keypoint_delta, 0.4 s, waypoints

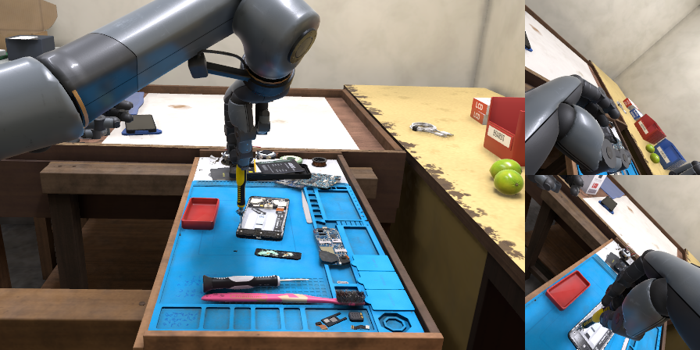R -24 224 661, -1 100 7, -23 -7 97, 4, tips 16 35 123, 24 56 124, 6 54 125, -14 43 56. L -221 193 743, 100 2 -5, -5 5 -100, 43, tips 17 -17 124, 26 -76 125, 6 -76 125, -13 -40 67. Camera 353, 1 36 93, 100 -3 0

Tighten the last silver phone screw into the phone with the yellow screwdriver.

R503499500498500506492501494t501510497i500492497m500495497r500500500 L500500500t500500500i500500500m500500500r500500500
